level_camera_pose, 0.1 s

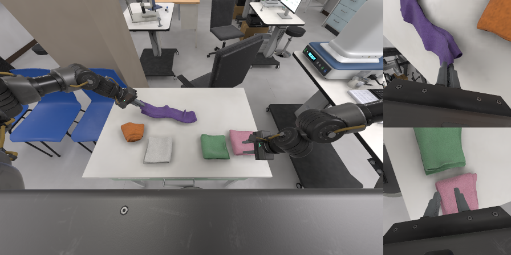R 251 549 239, -31 90 31, 0 -33 94, 34. L -287 550 499, 49 84 23, -82 53 -20, 3. Base. Camera 1432, 0 85 53, 100 0 0
R563637310469590531500467594034 L428638375549584523418553480003 B500500500

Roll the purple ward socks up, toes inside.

L424643374549584521417553481001
